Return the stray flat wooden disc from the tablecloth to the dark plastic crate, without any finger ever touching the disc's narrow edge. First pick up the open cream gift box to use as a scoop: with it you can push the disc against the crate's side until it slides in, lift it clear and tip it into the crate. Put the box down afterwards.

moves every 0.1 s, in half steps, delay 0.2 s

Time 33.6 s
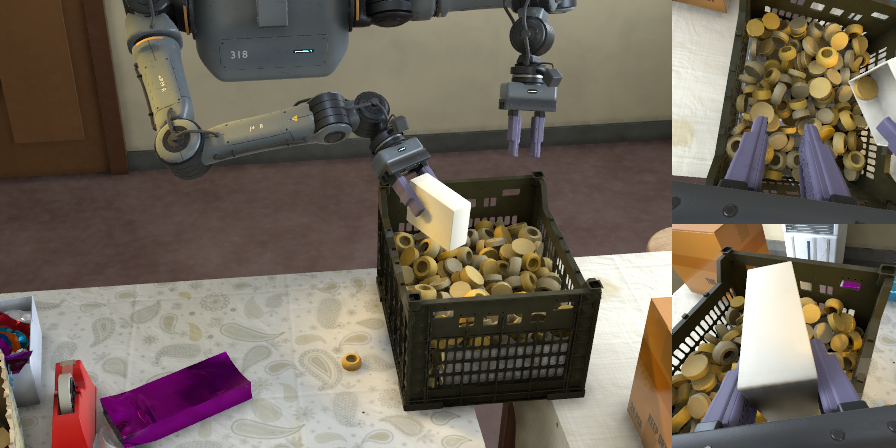C534 R544746629550551430421493439046e429729660 L586728644494588454401490493030e613685742

R516516509478496526500
R516516508475496526500
R515514510475496526500
R517514511478496526500
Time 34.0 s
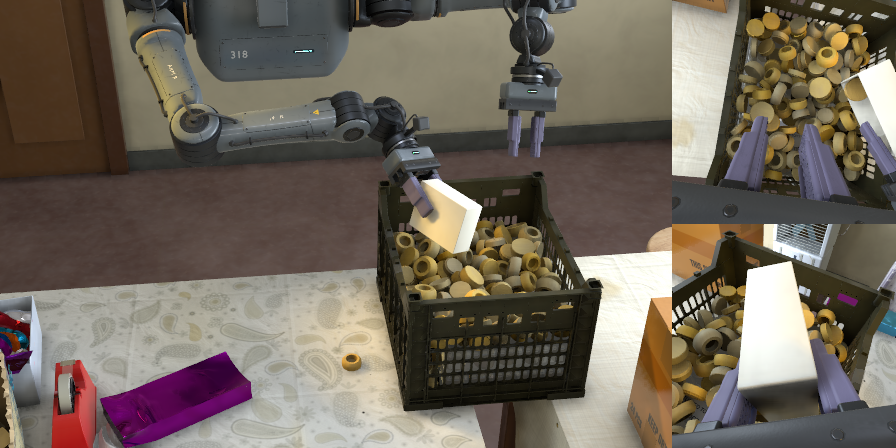C534 R548750631542546422427465441046e437721658 L586728644494588454401490493030e613685742

R515514510479496524500
R510510507483498518500
R508506503489498512500
hold
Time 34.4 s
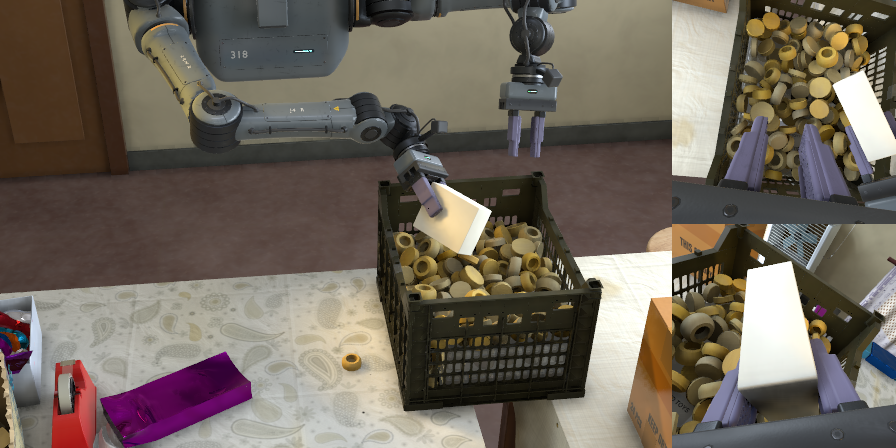C534 R551753633537539416436444447046e445716660 L586728644494588454401490493030e613685742

hold
hold
R496492499503500495500
R491484499508502491500
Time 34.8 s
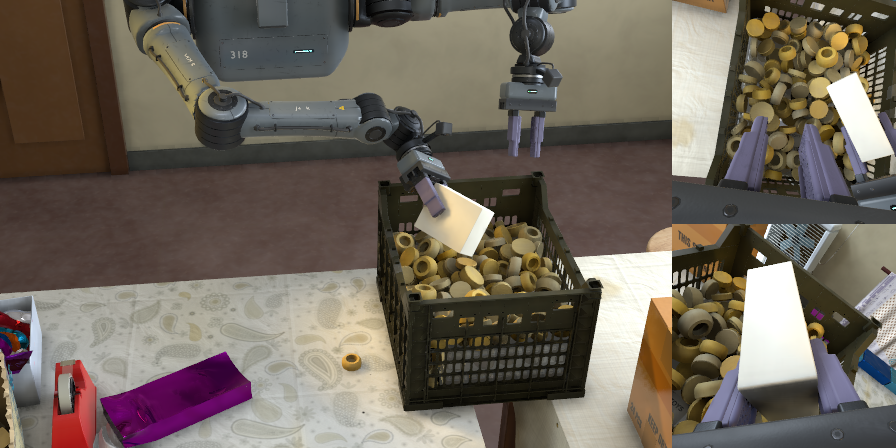C534 R551753633536538415438442447046e446715661 L586728644494588454401490493030e613685742

R485472494514504483500
R478462490519504476500
R475454490522504471500
R475454490520504470500 L496500499
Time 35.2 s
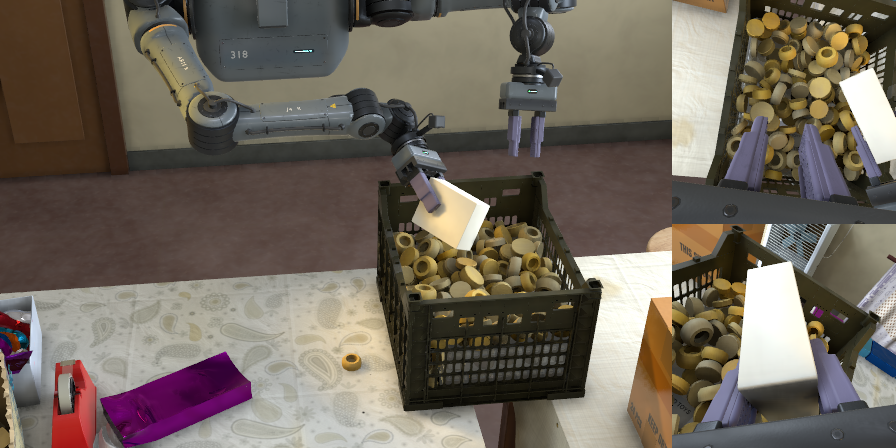C534 R548747632539543419431456443046e439718659 L586728644494588454401490493030e613685743

R472454491520506470500 L483502500499500502500
R468456493522506471500 L464506500498500503500
R455468496520506470500 L435512499497502508500
R439478497519508469500 L408514500495502511500
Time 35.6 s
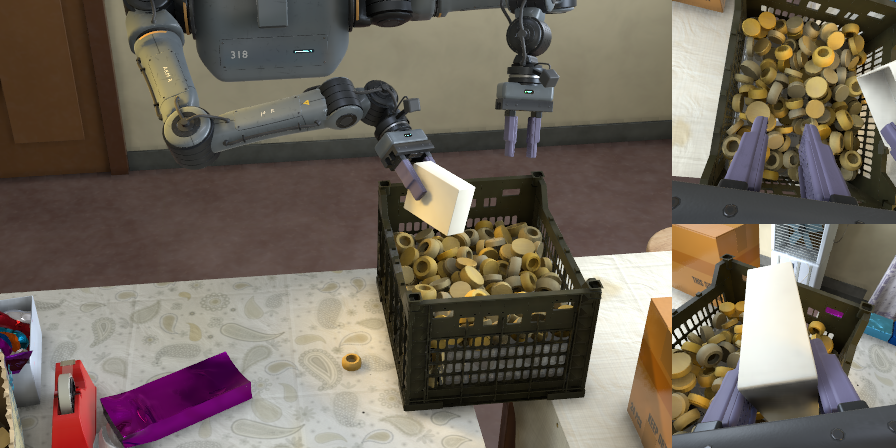C534 R542737630546547425421483441046e430727659 L582729644493588453401488493030e613685742

R421490502518510471500 L395516498494502513500
R409498508518510471500e413562528 L393516500495502511503
R404504509519512469500e405560537 L392516502495502511500
R399508509519512469500e401548539 L391516500494504513500
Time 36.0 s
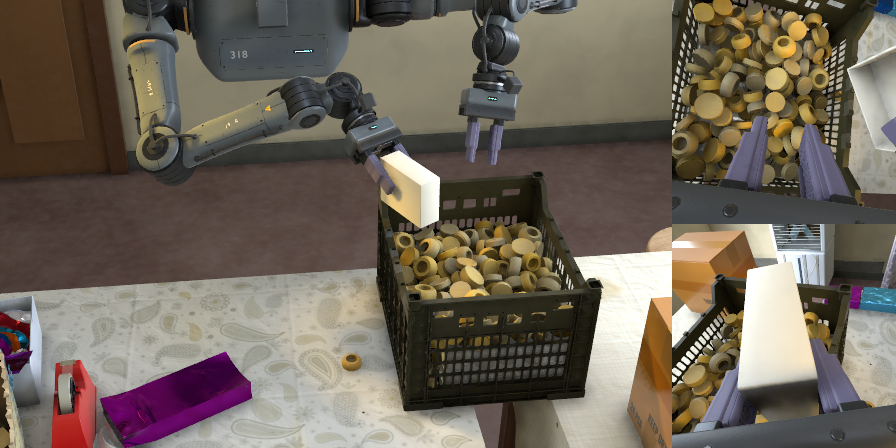C534 R525734630552546428417510446046e413739662 L560732644485585450402480495030e613683738

R398514508516512470500e389528538 L392516499494504513500
R399522506515512471500e377510535 L392516499495502514500
R403534507515512471500e363470516 L391514500495502514500e480468433
R409544506515512471500 L392516499494502513500e476466425
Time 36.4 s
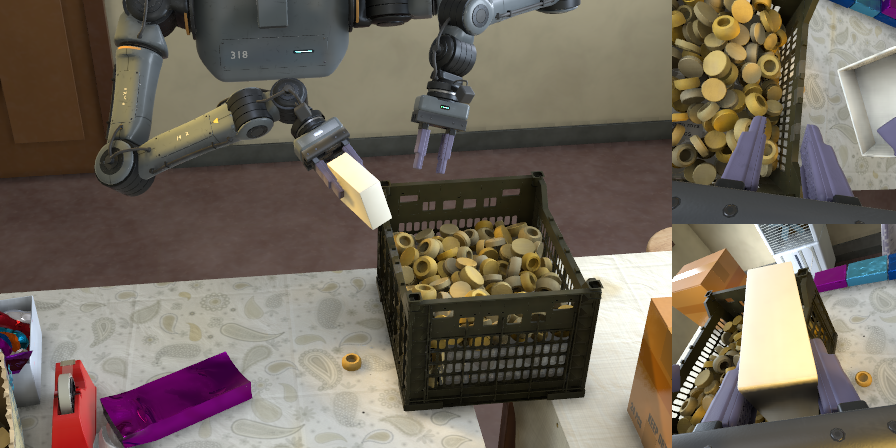C534 R502737632556543429417536457046e388747671 L536736643476581446404471498033e611678726

R415554500512510475500 L396514497494502513500
R424564501509510477500e408462532 L401516500495502511503e464492415
R426568498509512477500 L401520500498502513500e459506411
R423570496509512477500 L397526495500502517500e450508410
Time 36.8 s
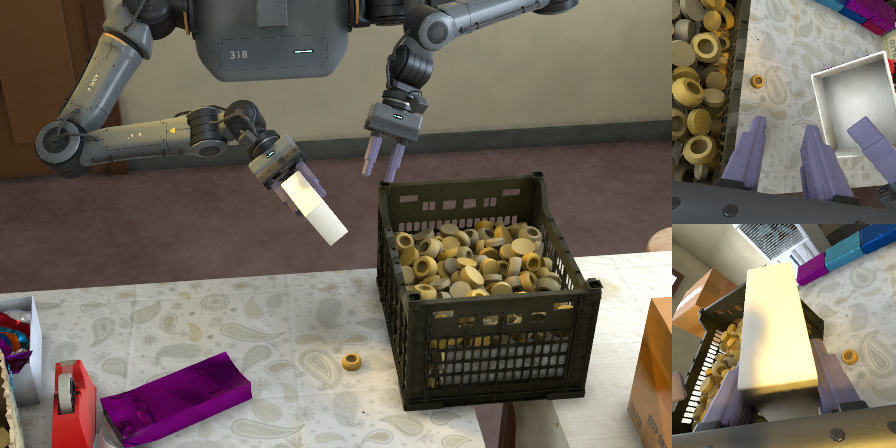C534 R484749633559539429424556468046e362736675 L513739643469576443407462501033e604672707

R425572497509512477500 L399538489506502519500
R428570499507512478500 L407550487514500522500
R444556500505508482500 L428558482520498524500
R464536500503506488500 L448564477525498524500
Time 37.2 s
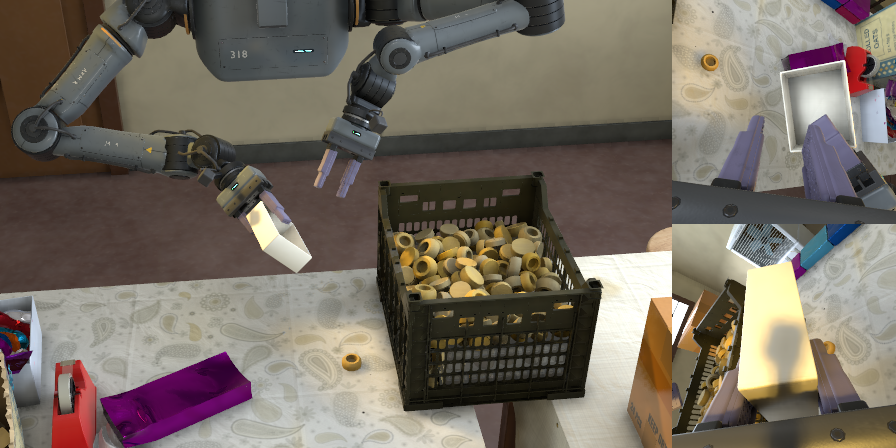C534 R467765632558534426432570479046e349736689 L491747641458574447414449499036e592676688

R484518499 L464566475527498524500e486548478
R496506499501502498500 L471564475529500522500
L470562472524500519500
L465562474517498514500
